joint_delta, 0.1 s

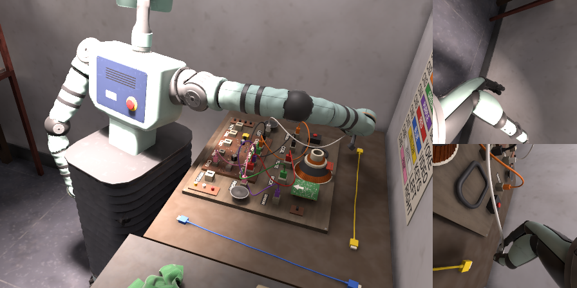R joints 17 99 -36 64 -21 57 17, 479 -639 899, 64 -24 -73, 36 93 1, 5, tips 13 26 104, 14 49 106, 6 37 56. L joints -31 14 -37 51 22 99 100, 53 303 587, 94 1 34, -27 -61 74, 81, tips 13 10 103, 18 -89 104, 3 -90 105. Torso joints 198. Base. Camera -763 -847 1613, 69 45 -56, 57 -82 4

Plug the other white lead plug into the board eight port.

R518572498539471549562495t501509498i501491497m500501498 Lt500500500i500500500m500500500 B500500500
